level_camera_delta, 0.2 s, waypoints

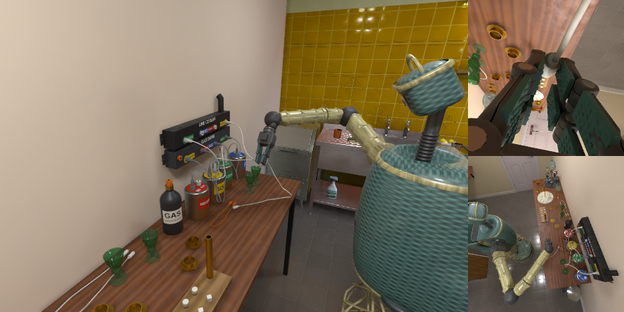R 138 462 1167, -29 79 -55, 86 -4 -51, 15. Base. Camera 804, 0 35 94, 100 -1 0

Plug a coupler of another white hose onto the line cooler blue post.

R484446473503513498485
